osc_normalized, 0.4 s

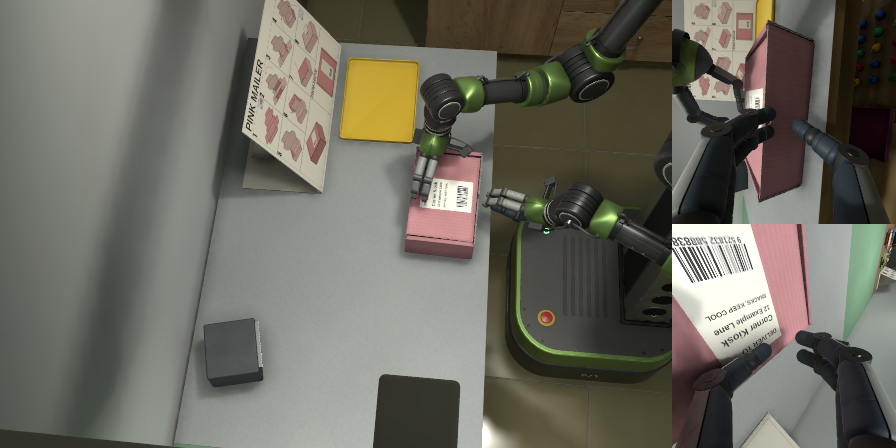R 520 82 104, 17 72 -67, 13 66 74, 26, tips 0 -22 145, 12 21 147, -12 21 146. L 358 82 64, 84 -34 -43, -45 4 -89, 18, tips 0 18 145, 12 -17 147, -12 -17 147. Base. Camera 518 962 1831, 10 -41 -91, -99 -10 -6

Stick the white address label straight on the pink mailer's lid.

[-0.101, 0.003, 0.019, 0.000, 0.000, 0.000, 0.07, 0.000, 0.000, 0.000, 0.000, 0.000, 0.000, 0.000, 0.000, 0.000, 0.052, -0.001, -0.032, 0.000, 0.000, 0.000, 0.71, 0.000, 0.000, 0.000, 0.000, 0.000, 0.000, 0.000, 0.000, 0.000, 0.000, 0.000, 0.000]
